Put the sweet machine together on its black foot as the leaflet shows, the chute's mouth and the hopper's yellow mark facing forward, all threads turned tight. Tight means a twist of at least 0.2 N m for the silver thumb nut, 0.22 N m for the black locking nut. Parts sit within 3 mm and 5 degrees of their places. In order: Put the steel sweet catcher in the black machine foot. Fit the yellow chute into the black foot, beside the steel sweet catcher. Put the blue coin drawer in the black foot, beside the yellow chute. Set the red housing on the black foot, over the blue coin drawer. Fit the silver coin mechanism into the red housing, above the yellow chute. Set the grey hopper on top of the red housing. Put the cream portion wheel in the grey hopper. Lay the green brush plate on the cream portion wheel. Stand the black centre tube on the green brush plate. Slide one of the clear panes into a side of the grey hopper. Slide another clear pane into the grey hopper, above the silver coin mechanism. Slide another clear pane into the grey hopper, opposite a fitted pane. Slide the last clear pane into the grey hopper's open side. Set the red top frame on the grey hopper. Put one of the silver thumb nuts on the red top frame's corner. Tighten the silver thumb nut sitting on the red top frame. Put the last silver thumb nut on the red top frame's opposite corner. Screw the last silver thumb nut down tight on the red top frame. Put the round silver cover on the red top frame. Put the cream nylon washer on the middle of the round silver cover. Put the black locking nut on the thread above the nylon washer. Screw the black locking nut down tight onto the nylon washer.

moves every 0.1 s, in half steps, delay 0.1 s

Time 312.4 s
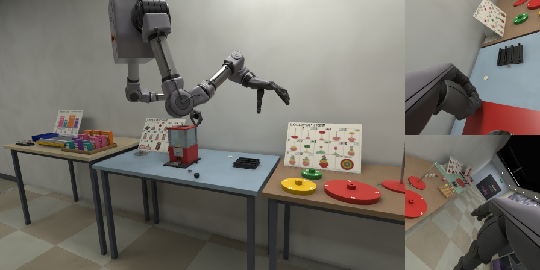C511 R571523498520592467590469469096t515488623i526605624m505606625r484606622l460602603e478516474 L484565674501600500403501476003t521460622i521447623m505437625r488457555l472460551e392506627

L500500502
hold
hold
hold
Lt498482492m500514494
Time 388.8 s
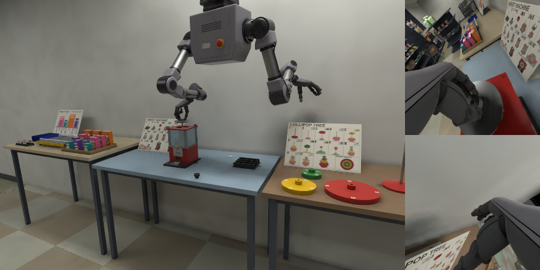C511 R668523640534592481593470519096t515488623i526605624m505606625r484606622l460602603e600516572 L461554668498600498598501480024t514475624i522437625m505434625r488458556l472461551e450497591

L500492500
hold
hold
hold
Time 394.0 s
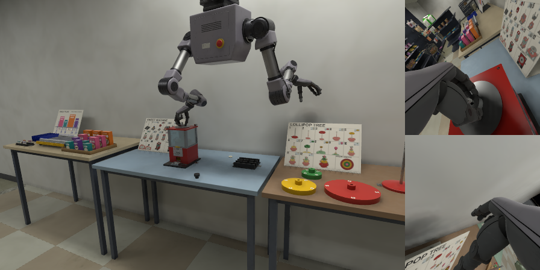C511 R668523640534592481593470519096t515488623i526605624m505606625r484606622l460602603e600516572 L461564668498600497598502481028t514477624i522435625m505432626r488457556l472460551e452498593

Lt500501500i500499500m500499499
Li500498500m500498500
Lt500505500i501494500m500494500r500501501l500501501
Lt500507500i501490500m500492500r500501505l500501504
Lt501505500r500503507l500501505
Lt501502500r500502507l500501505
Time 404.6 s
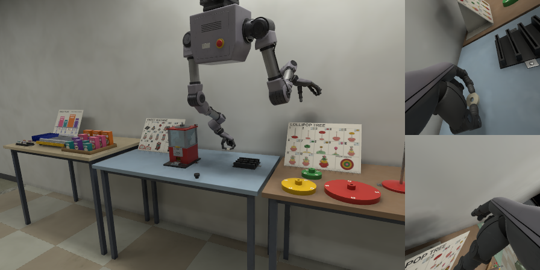C511 R668523640534592481593470519096t515488623i526605624m505606625r484606622l460602603e601516572 L539608683500600501400500508011t515473608i522437610m505455563r488458556l472461551e483519627

L459378490498526500500
L459380490498526500500
L459380492498526500500
L461382491498526500500
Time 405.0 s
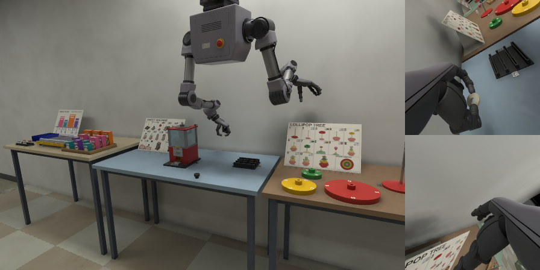C511 R668523640534592481593470519096t515488623i526605624m505606625r484606622l460602603e601516572 L531582681500600501404500526011t515473609i522438610m505455563r488458556l472461551e470516622

L459378492498526500500
L457380490498528500500
L445398487498536500500
L423426484498548500500
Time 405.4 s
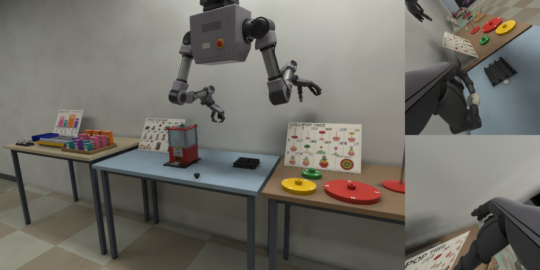C511 R668523640534592481593470519096t515488623i526605624m505606625r484606622l460602603e601516572 L523560680500600502410500543011t515473609i522438610m505455563r488458556l472461551e452512629

L406456479496558501500
L398482476496564501500
L396498476496566499500
L394502476498566500500
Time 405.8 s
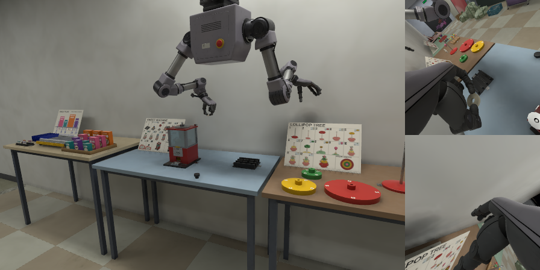C511 R668523640534592481593470519096t515488623i526605624m505606625r484606622l460602603e601516572 L503552675500600501435499576011t515473609i522438610m505455563r488458556l472461551e426493646

L394506478498566500500t502489496m500500499r500499500l500499499
L394512476498566500500
L394518478498566500500
L398522478498564502500
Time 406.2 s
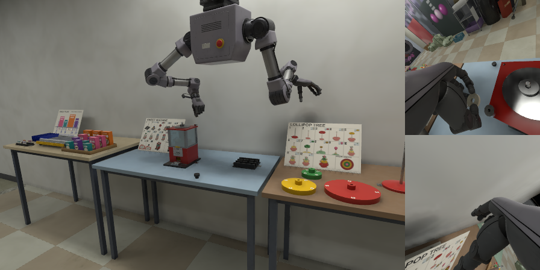C511 R668523640534592481593470519096t515488623i526605624m505606625r484606622l460602603e601516572 L481554670501600500478500597011t515473609i522438610m505455562r488457556l472460550e415476654

L408522480500556502500
L426518482500546500500
L445512489500534502500
L476504495
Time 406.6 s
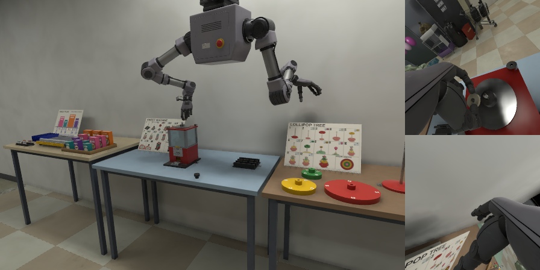C511 R668523640534592481593470519096t515488623i526605624m505606625r484606622l460602603e601516572 L463558666501600500516500599011t515473609i522438610m505455562r488457556l472460550e411471652

hold
hold
L502500500500500500500
hold
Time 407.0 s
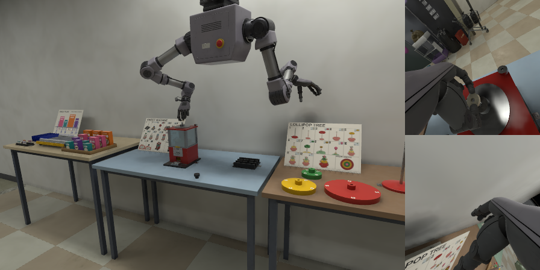C511 R668523640534592481593470519096t515488623i526605624m505606625r484606622l460602603e600516572 L461558666500600500519500598011t515473609i522438610m505455562r488457556l472460550e411471652

hold
hold
L498504500504500499500
L496508499511500493500
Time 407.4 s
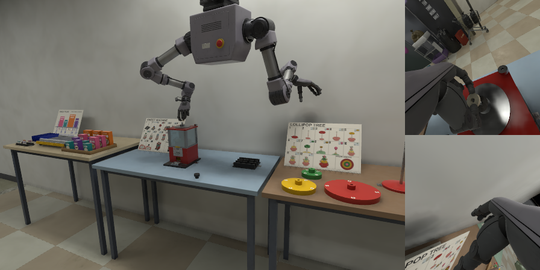C511 R668523640534592481593470519096t515488623i526605624m505606625r484606622l460602603e600516572 L461558666501600501520499598011t515473609i522438610m505455562r488457556l472460550e411471651

L496510497513502492500t503489495
L498510498509502493500
L500510498505500495500
L500500500500500500500
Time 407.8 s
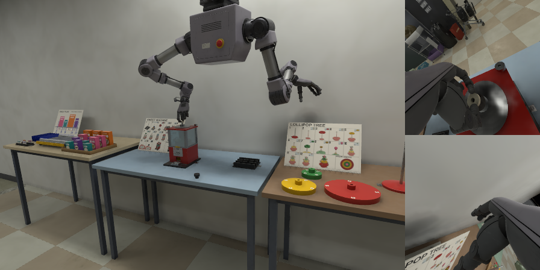C511 R668523640534592481593470519096t515488623i526605624m505606625r484606622l460602603e600516572 L461560666506600508520491598011t516473609i522438609m505455562r488457556l472460550e409467651

L500496500500500502500
L502498500500500500500
hold
hold
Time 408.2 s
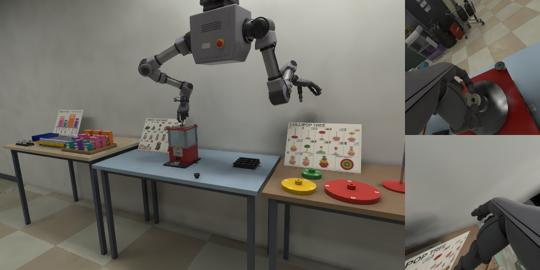C511 R668523640534592481593470519096t515488623i526605624m505606625r484606622l460602603e600516572 L461560666505600508520492598011t516473609i522438610m505455562r488457556l472460550e409467651

hold
L500496498502500498500
L500494498
hold
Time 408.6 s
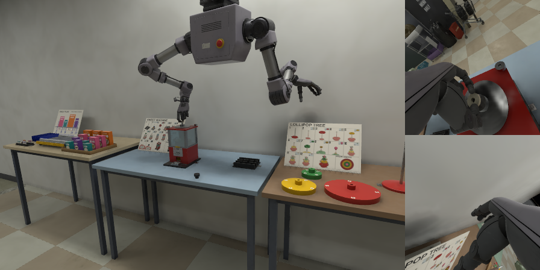C511 R668523640534592481593470519096t515488623i526605624m505606625r484606622l460602603e600516572 L461559666506599509520490598011t516473609i522438610m505455562r488457556l472460550e408464653

L500498500
hold
hold
hold
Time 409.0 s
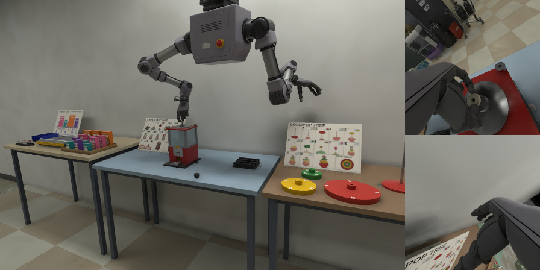C511 R668523640534592481593470519096t515488623i526605624m505606625r484606622l460602603e600516572 L461559666506599508520490598011t516473609i522438610m505455562r488457556l472460550e408463654

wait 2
L500502500
L500506500500498502500
L502510498
L502510498
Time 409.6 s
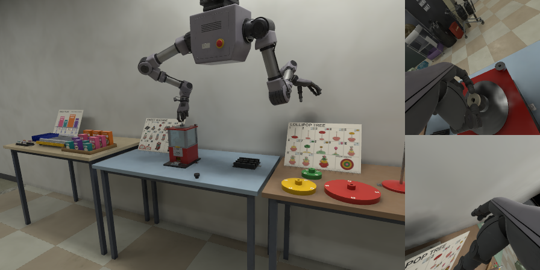C511 R668523640534592481593470519096t515488623i526605624m505606625r484606622l460602603e600516572 L461560666505600508519491598011t516473609i522438609m505455562r488457556l472460550e409467651

L500498500
hold
hold
hold
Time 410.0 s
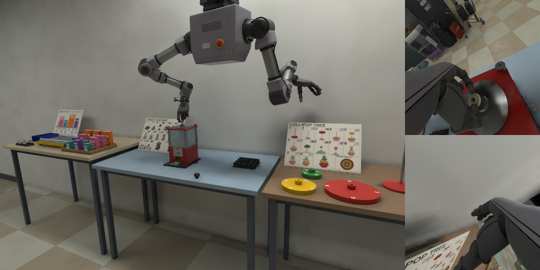C511 R668523640534592481593470519096t515488623i526605624m505606625r484606622l460602603e600516572 L461560666505600508519491598011t516473609i522438609m505455562r488457556l472460550e409466651

L500500500
hold
hold
L500498500
L500496500
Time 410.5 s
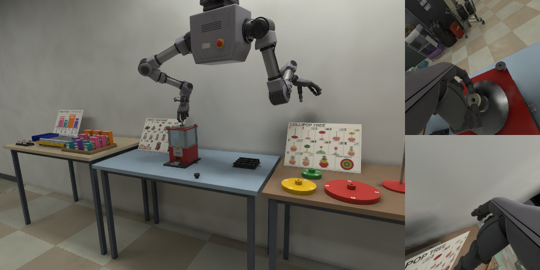C511 R668523640534592481593470519096t515488623i526605624m505606625r484606622l460602603e600516572 L461560666505600508519491598011t516473609i522438609m505455562r488457556l472460550e409466652

L500496500
hold
hold
hold
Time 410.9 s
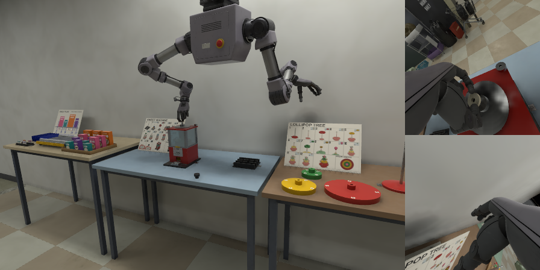C511 R668523640534592481593470519096t515488623i526605624m505606625r484606622l460602603e600516572 L461559666505600508519491598011t516473609i522438609m505455562r488457556l472460550e409465653

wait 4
L500504500
L500508502500502500500
L500510500
L500500500500500500500
hold
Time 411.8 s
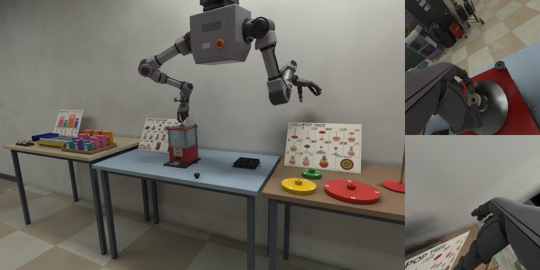C511 R668523640534592481593470519096t515488623i526605624m505606625r484606622l460602603e600516572 L461561666505600508520491598011t516473609i522438609m505455562r488457556l472460550e409468650

hold
hold
hold
hold
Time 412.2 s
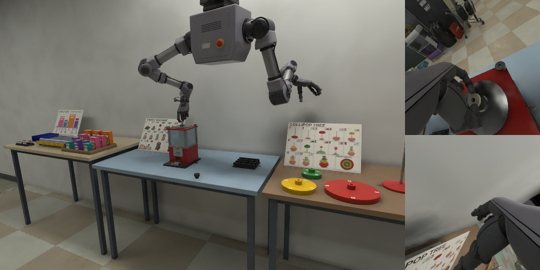C511 R668523640534592481593470519096t515488623i526605624m505606625r484606622l460602603e600516572 L461560666505600508520491598011t516473609i522438609m505455562r488457556l472460550e409467651

L500496500
L500494500
hold
hold
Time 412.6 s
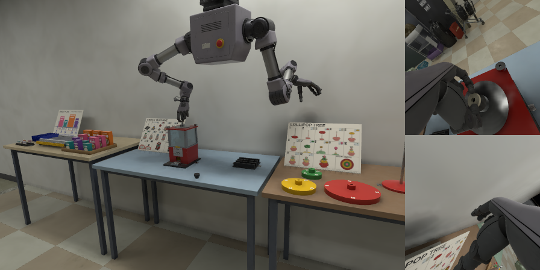C511 R668523640534592481593470519096t515488623i526605624m505606625r484606622l460602603e600516572 L461559666505600508520491598011t516473609i522438610m505455562r488457556l472460550e409465653

hold
hold
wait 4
L502504502498500500500
L502508502
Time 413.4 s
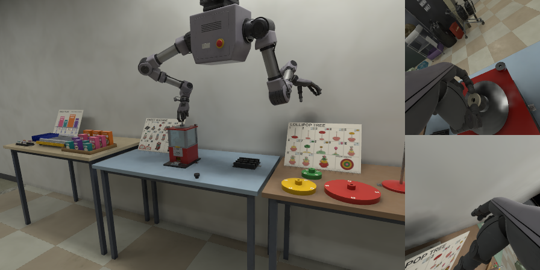C511 R668523640534592481593470519096t515488623i526605624m505606625r484606622l460602603e600516572 L461560666505600507520492598011t516473609i522438610m505455562r488457556l472460550e409466652

L502510500
L500500500
hold
hold
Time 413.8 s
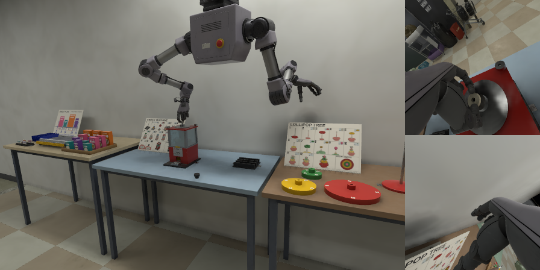C511 R668523640534592481593470519096t515488623i526605624m505606625r484606622l460602603e600516572 L461560666505600507520492598011t516473608i522438610m505455562r488457556l472460550e409467651

hold
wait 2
L500496500
L500494500t501489496
hold
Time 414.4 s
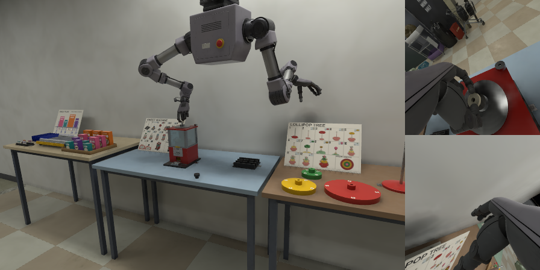C511 R668523640534592481593470519096t515488623i526605624m505606625r484606622l460602603e600516572 L461559666505600507520492598011t516473608i522438610m505455562r488457556l472460550e409466653

hold
hold
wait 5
L498504498500500498500
L498508498
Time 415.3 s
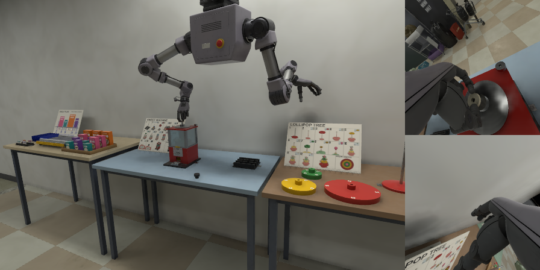C511 R668523640534592481593470519096t515488623i526605624m505606625r484606622l460602603e600516572 L461560666506600508520491598011t516473609i522438610m505455562r488457556l472460550e409465653

L498510498
L500510498
L500510500
L500510500
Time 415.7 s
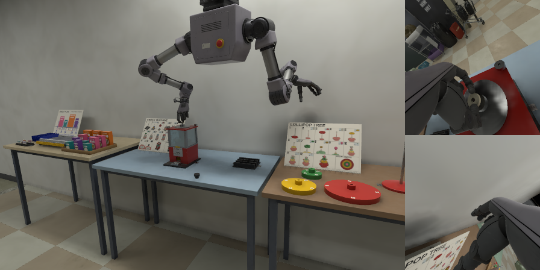C511 R668523640534592481593470519096t515488623i526605624m505606625r484606622l460602603e600516572 L461562666506600507520491598011t516473609i522438610m505455562r488457556l472460550e410469649

L500510500
L500510500
L500510498
L500508500
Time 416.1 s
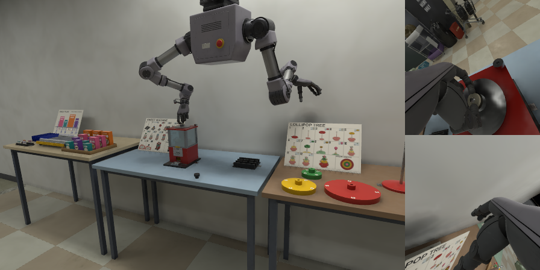C511 R668523640534592481593470519096t515488623i526605624m505606625r484606622l460602603e600516572 L461564666506600507520491598011t516473609i522438610m505455562r488457556l472460550e411473645

L500500500
hold
hold
hold
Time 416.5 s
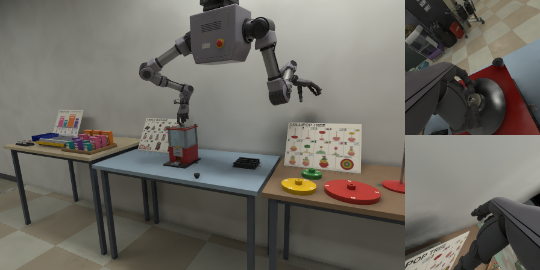C511 R668523640534592481593470519096t515488623i526605624m505606625r484606622l460602603e600516572 L461564666506600508520491598011t515473609i522438610m505455562r488457556l472460550e411473644

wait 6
Lt501493497i500506497
Lt500498499i500501499
Lt500501500i500499500
hold
Lt500502500i500499500
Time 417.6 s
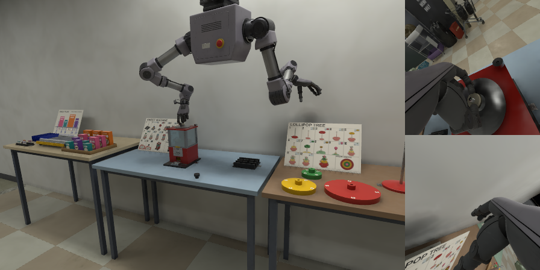C511 R668523640534592481593470519096t515488623i526605624m505606625r484606622l460602603e600516572 L461564666506600508520491598012t515474609i522438609m505455562r488457556l472460550e411473644

Lt500502500i500498500
Lt500504500i500495500m500501503r500501502l500501502
Lt500506501i501492500m500501507r500502506l501502505
Lt500504500i501493500m500502507r500503507l501503506
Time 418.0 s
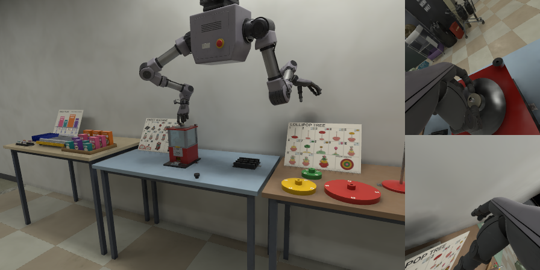C511 R668523640534592481593470519096t515488623i526605624m505606625r484606622l460602603e600516572 L461564666506600508520491598017t515477609i523434610m505456564r488458557l472461551e411473644

Lt500501500m500501507r500502506l500502505
Lm500500505r500501504l500500504
Lm500499504
L500494500r500500502l500500502
